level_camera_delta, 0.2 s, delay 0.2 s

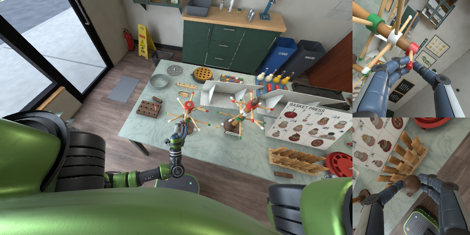R 786 685 16, 29 84 46, 41 33 -85, 28, tips 0 -23 145, 12 22 146, -12 22 146. L 38 590 304, 31 3 95, -46 -87 18, 3, tips 0 10 145, 12 -11 146, -12 -9 146. Base. Camera 898, 0 86 50, 100 0 0

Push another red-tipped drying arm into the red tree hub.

R500500500500500500485t500521492i500485495m500484495 L504500510500500500497t500493497i500506498m500504498 B500500500
